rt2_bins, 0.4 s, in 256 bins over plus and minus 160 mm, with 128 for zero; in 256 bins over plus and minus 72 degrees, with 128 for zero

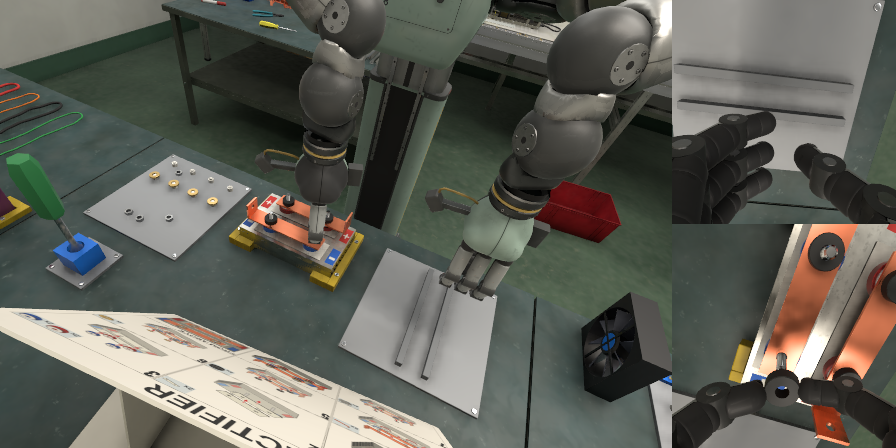R 537 40 94, 0 0 -100, -91 -43 0, 19, tips 0 -20 129, 23 90 138, 0 16 131, -23 90 138. L 524 283 119, 0 -1 -100, -100 -5 0, 13, tips 0 16 145, 23 -15 146, 0 -15 147, -23 -15 147. Base. Camera 903 200 517, -66 -23 -72, -44 89 12

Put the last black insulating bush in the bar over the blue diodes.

0 128 128 124 128 128 128 246 128 128 128 128 128 128 128 128 128 128 128 128 128 128 128 128 128 128 226 128 128 128 128 128 128 128 128 128 128 128 128 128 128 128
